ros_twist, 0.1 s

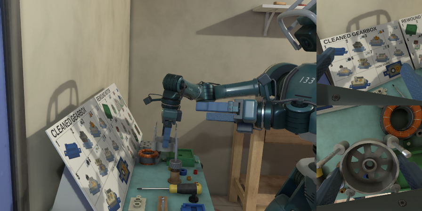R 536 -94 121, 10 0 -100, -8 -100 -1, 89. L 477 220 297, 89 -45 -7, -44 -81 -38, 110. Base. Camera 670 921 453, -10 -98 -20, -99 9 4

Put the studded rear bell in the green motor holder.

right_twist: {linear: {x: -0.140, y: -0.177, z: -0.037}, angular: {x: -0.07, y: 0.01, z: 0.09}}
right_gripper: {position: 0.080}
left_twist: {linear: {x: 0.000, y: 0.000, z: 0.000}, angular: {x: 0.00, y: 0.00, z: 0.00}}
left_gripper: {position: 0.110}
cmd_vel: {linear: {x: 0.000, y: 0.000}, angular: {z: 0.00}}
